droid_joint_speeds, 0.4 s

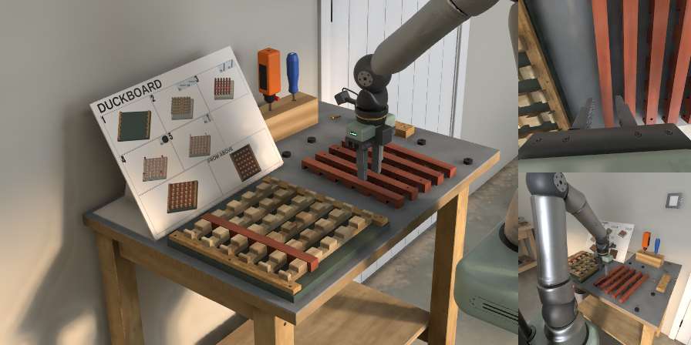R joints -38 8 -27 128 5 44 14, 397 84 61, 1 0 -100, -11 -99 0, 36. Torso joints 412. Base. Camera -463 1446 897, 58 -67 -46, -77 -64 -4

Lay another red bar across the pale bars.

[0.02, 0.01, -0.01, 0.02, 0.01, -0.03, -0.03, 0.67, 0.000, 0.000, 0.000, 0.000]
